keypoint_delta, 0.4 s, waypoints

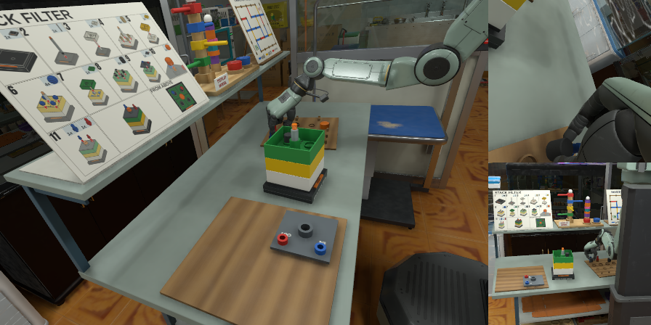R 85 435 954, -11 95 29, -94 -1 -35, 11, tips 19 35 148, 21 76 150, 8 53 78, -13 50 70. Base. Camera 494, -6 50 86, 99 12 0

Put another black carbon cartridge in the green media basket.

R503434471490500497510500505t500508498i501492498m500501499r500502498 B500500500
